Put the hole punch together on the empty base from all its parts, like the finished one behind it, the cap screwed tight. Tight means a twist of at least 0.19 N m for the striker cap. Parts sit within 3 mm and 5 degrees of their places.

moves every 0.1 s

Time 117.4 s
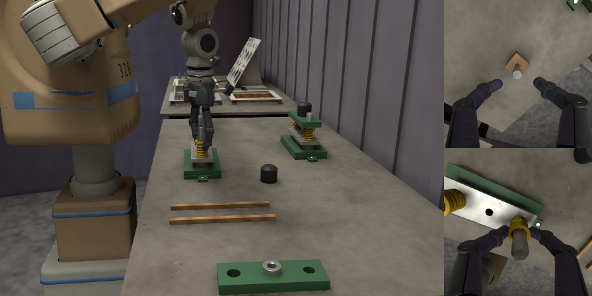C517 R488568486499600500544500410024t500481646i500522646e498470440 L484557569500600499431499427046t500531646i500469646e458466612

hold
hold
R499499499
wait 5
Rt500507498i500488497
Rt500501500i500499500
Rt500498500i500502500
Rt500496500i500504500
Rt500487500i500510500
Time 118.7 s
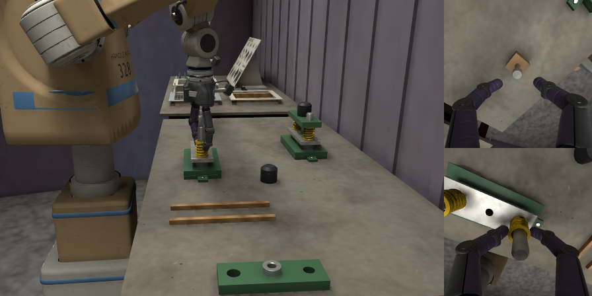C517 R488568486499600499544500410031t500477646i500525646e498470440 L485557570500600499431499427046t500531646i500469646e458466612

R499499498t500478500i500521500
Rt500482500i500516500
Rt500490500i500509500
hold
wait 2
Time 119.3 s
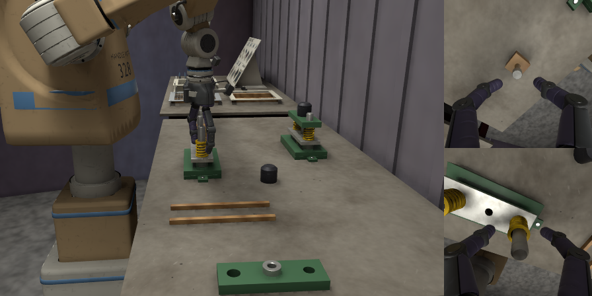C517 R488568486499600499544500410067t500457646i500542646e498470440 L485557569500600499431499427046t500531646i500469646e458466612

hold
R499494499
R499487499
R499474499
R499463498
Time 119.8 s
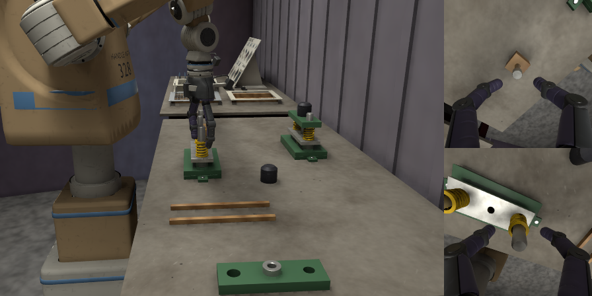C517 R488562486499600500544500410067t500457646i500542646e496466438 L485557569500600499431499427046t500531646i500469646e458466612

R499458495
R501460490
R506473477500502501500
R510489464500504501500
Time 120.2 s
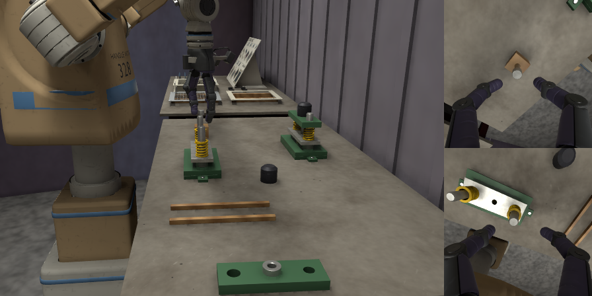C517 R489548482499600500543500410067t500457646i500542646e492458430 L484557570500600499431499427046t500531646i500469646e458466612

R512498456499505500500
R512500454499504500500
R511501455499504500500e497502459
R512503455500505500500
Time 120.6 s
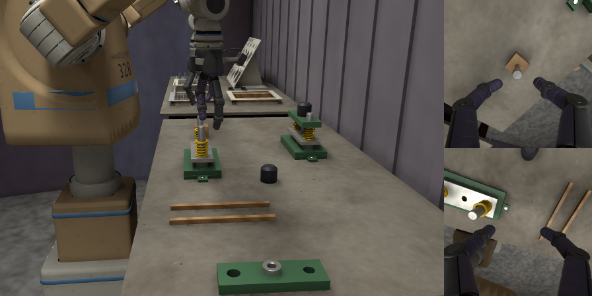C517 R494548463499600500537500407067t500457646i500542646e492459412 L485557569500600499431499427046t500531646i500469646e458466612

R512505456500505500500
R512506455499505500500
R511506456499504500500
R511505456499504500500e489509465
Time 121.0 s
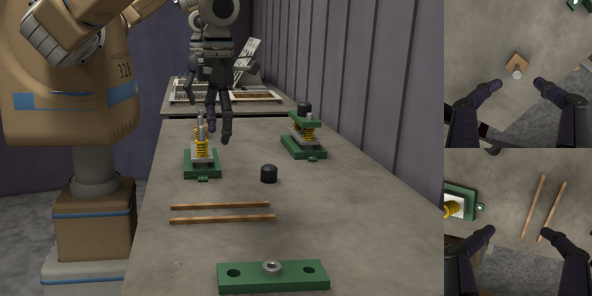C517 R499550445499600500531501405067t500457646i500542646e489463395 L485557569500600499431499427046t500531646i500469646e458466612

R511505456499505500500
R511505454499505499500
R512504454500505499500
R513504455500504499500e484511471
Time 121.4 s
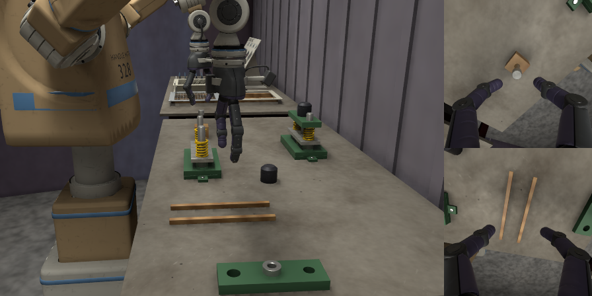C517 R504553427499600500524501403067t500457646i500542646e483468379 L485557569500600499431499427046t500531646i500469646e458466612

R513503456499504500500e483504479
R514503456499505500500
R514504456499505499500
R513504456499505499500e488510484
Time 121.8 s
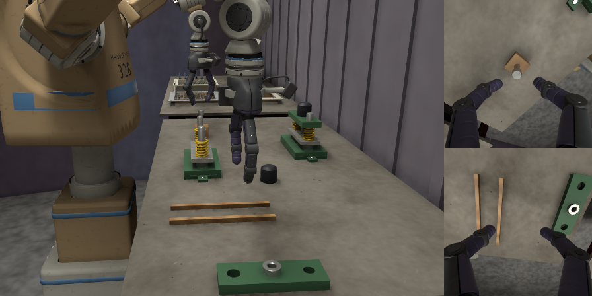C517 R510555408499600501518501402068t500457646i500542646e475472370 L485557569500600499431499427046t500531646i500469646e458466612

R512505456499504499500
R512505456499504499500
R511506456499505500500
R511507457499505500500
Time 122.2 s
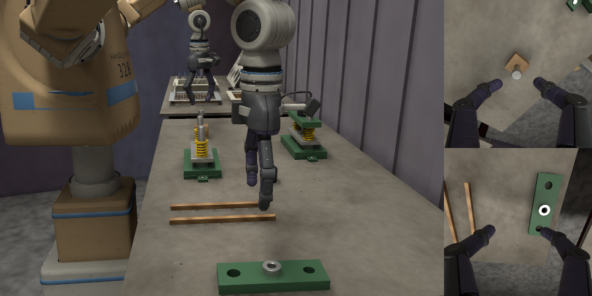C517 R515558390498600501511501401067t500457646i500542646e470477364 L485557569500600499431499427046t500531646i500469646e458466612

R510516462498504499500
R509526470498503499500
R505531483
R501529494
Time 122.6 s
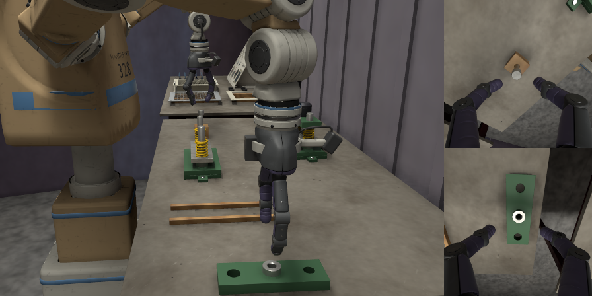C517 R518568377498600500507501400067t500457646i500542646e470483362 L485557569500600500431499427046t500531646i500469646e458466612

R500521499
R499512501
R499505501
hold
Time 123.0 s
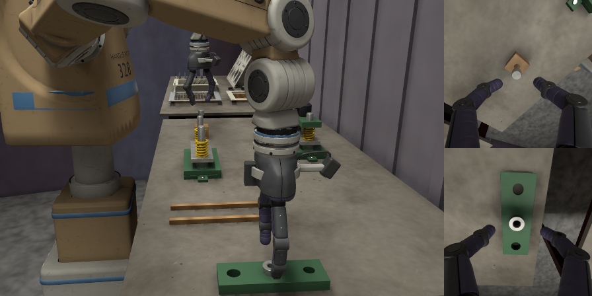C517 R518575376499600500507500400067t500457646i500542646e471485361 L485557569500600500431499427046t500531646i500469646e458466612

hold
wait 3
R499497502
R499497503
hold
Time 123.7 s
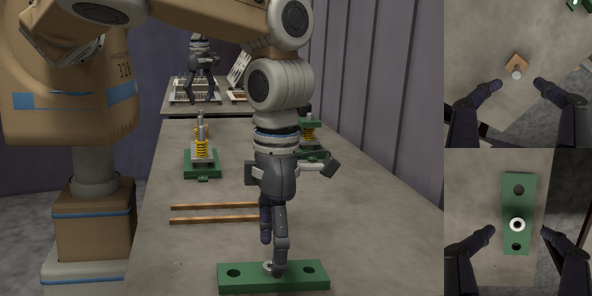C517 R518575377499600500507500400067t500457646i500542646e471485361 L485557569500600500431499427046t500531646i500469646e458466612

hold
hold
R499500501
R499502501
R499507501
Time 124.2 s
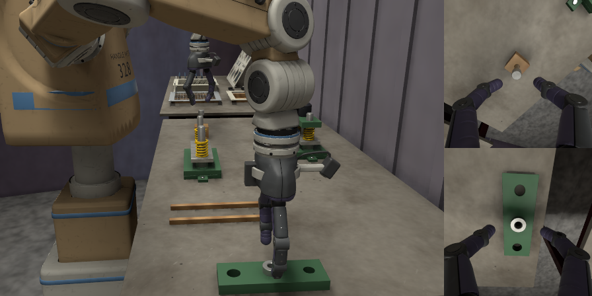C517 R518575377499600500507500400067t500457646i500542646e472486362 L485557569500600500431499427046t500531646i500469646e458466612

R500510501e503509500
R500511501500501499500
R499510501
R500507501
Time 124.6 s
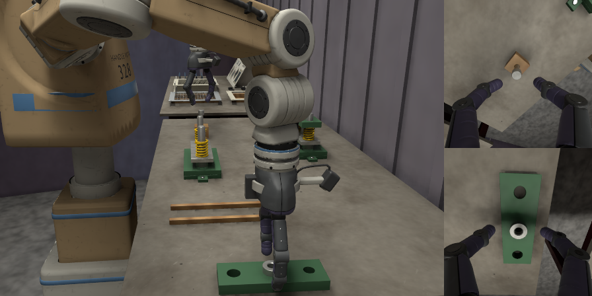C517 R518580377499600500506500400067t500457646i500542646e472489361 L485557569500600500431499427046t500531646i500469646e458466612

R499504501
R499501501
hold
hold
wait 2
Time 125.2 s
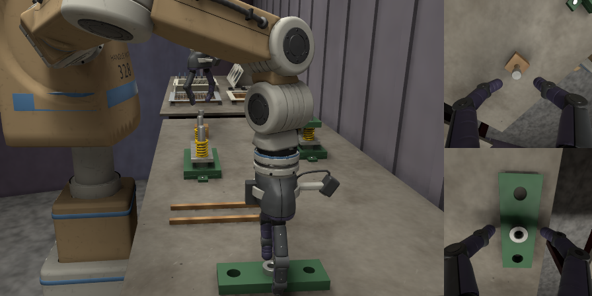C517 R519582377499600500506500400067t500457646i500542646e473489362 L485557569500600500431499427046t500531646i500469646e458466612

R499499500
R499500501
R499501501e502506500
R499502501
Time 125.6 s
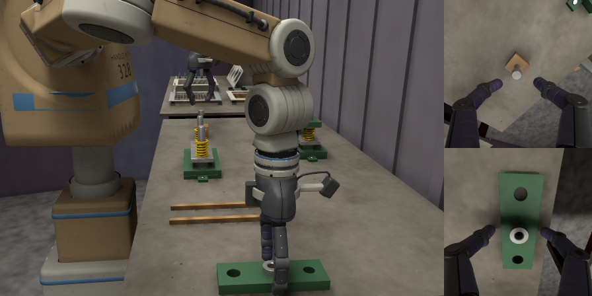C517 R519583377499600500506500400067t500457646i500542646e473490361 L485557569500600500431499427046t500531646i500469646e458466612

R499503500
R500502500
R499501501
R499498501
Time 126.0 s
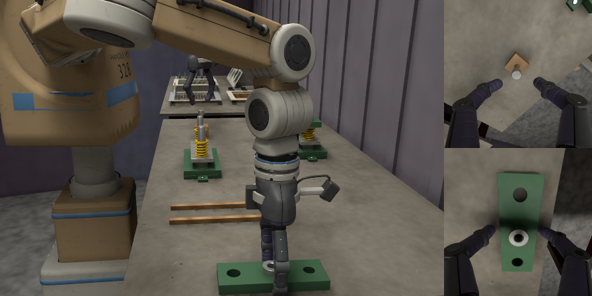C517 R519584377499600500506500400067t500458646i500542646e473491361 L485557569500600500431499427046t500531646i500469646e458466612

hold
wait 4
Rt500505500i500495500
hold
Rt500505500i500495500
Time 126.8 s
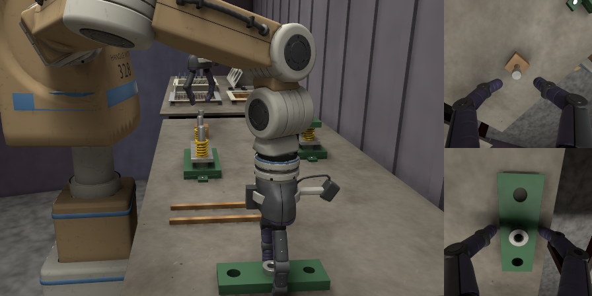C517 R519584377499600500506500400061t500461646i500539646e473491361 L485557569500600500431499427046t500531646i500469646e458466612

Rt500505500i500495500
Rt500505500i500495500
Rt500505500i500495500
R499499501t500505500i500495500
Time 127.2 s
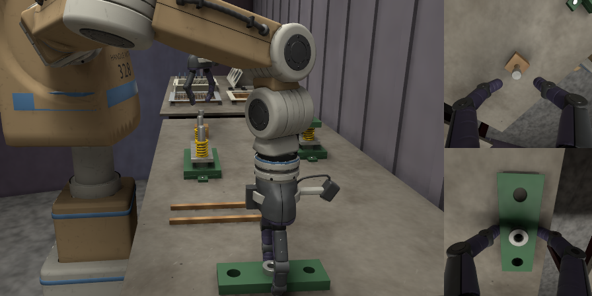C517 R519584377499600500506500400051t500466646i500535646e473491361 L485557569500600500431499427046t500531646i500469646e458466612

Rt500505499i500493499
Rt500518495i500474493
Rt500530489i500457482
Rt500534486i500451477
Rt500535485i500451476
hold
Rt500534486
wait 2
R499497501
R499494502
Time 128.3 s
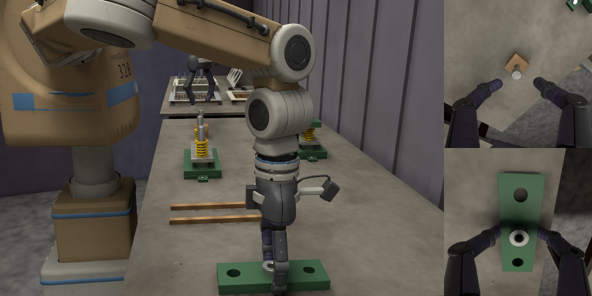C517 R519584377499600500506500400047t500469645i500533646e473491361 L485557569500600500431499427046t500531646i500469646e458466612

R499489504501499500500
R498484507
R497483512501497500500
R496486517500495500500
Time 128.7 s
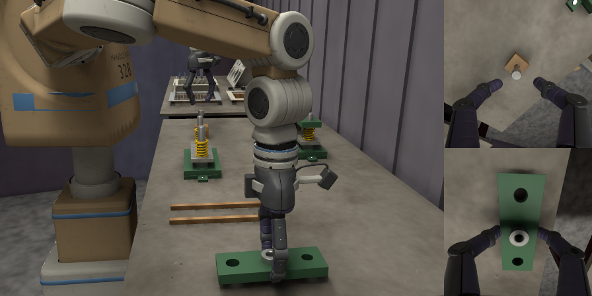C517 R518580381499600501509501400047t500469645i500533646e473490361 L485557569500600500431499427046t500531646i500469646e458466612

R495485520500494500500
R495487521500494500500
R495489521500495500500
R493492521500495500500
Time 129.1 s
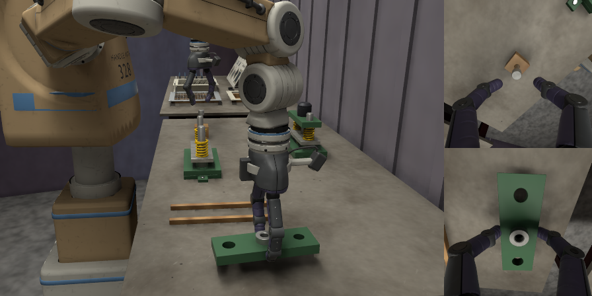C517 R517577389499600500517501401047t500469645i500533646e474488363 L485557569500600500431499427046t500531646i500469646e458466612

R494492518500495500500
R494492515500495500500
R496493510
R498494507500498500500
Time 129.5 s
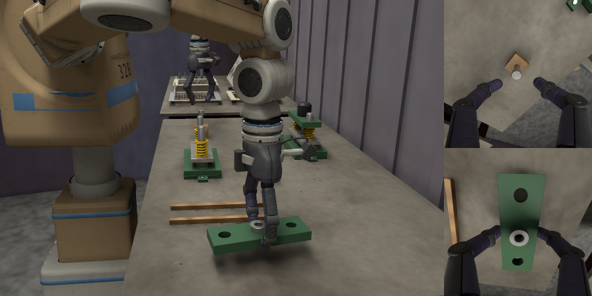C517 R515576394499600500523500403047t500469645i500533646e476487364 L485557569500600500431499427046t500531646i500469646e458466612

R499495504
hold
hold
R498493504500499500500
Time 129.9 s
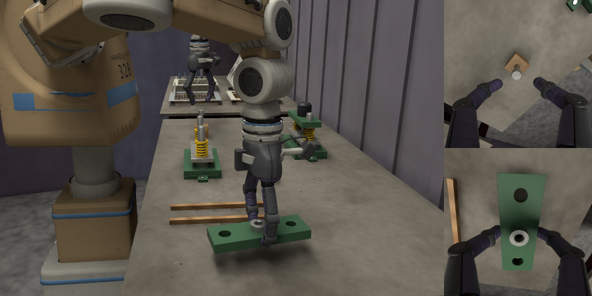C517 R515576395499600500523501403047t500469645i500533646e476487364 L485557569500600500431499427046t500531646i500469646e458466612

R497490508500497500500
R495485517500493500500
R492482525500489500500
R491479531500487500500e510485513
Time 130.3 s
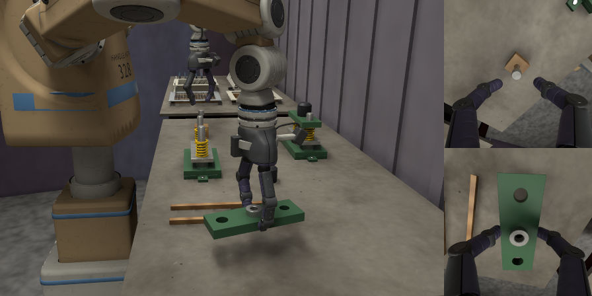C517 R513571402499600500534501406047t500469645i500533646e478485366 L485557569500600500431499427046t500531646i500469646e458466612

R490478533500486500500
R490478532500486500500
R491478531500486500500
R492478532500485500500
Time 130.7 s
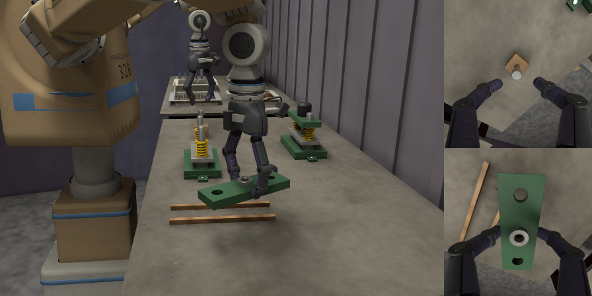C517 R510564415500600500553500415047t500469645i500533646e482479372 L485557569500600500431499427046t500531646i500469646e458466612

R492478533500485500500e511481522
R491478534500486500500e509475525
R491478533500486500500e507474526
R491478532500486500500
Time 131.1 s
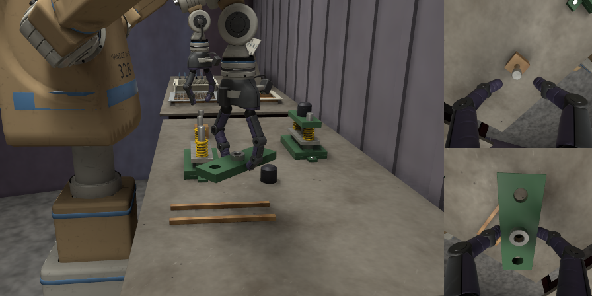C517 R507557428500600499569499428047t500469645i500533646e486470381 L485557569500600500431499427046t500531646i500469646e458466612

R491478533501486500500
R490478533501486501500e505483526
R490479533500485501500
R490481533500485500500
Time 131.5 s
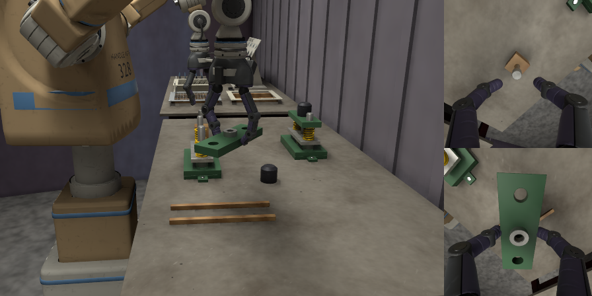C517 R504549442499600499583500444047t500469645i500533646e488463392 L485557569500600500431499427046t500531646i500469646e458466612

R489484535500485500500
R489487536500487500500
R488489537501487500500e503490533
R488491535501488500500
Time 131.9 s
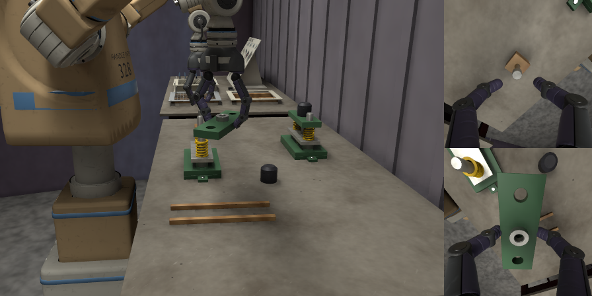C517 R500546457500600499592500461047t500469645i500533646e490458405 L485557569500600500431499427046t500531646i500469646e458466612

R487492534501488500500
R487495535500488500500
R486497536500488500500
R486498537500487500500
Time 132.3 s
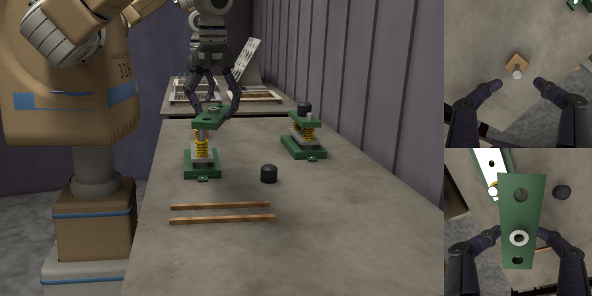C517 R495545472500600499597500477047t500469645i500533646e492456419 L485557569500600500431499427046t500531646i500469646e458466612

R487497535501488500500
R488496534501488500500
R487496535501488500500
R487497535501488499500
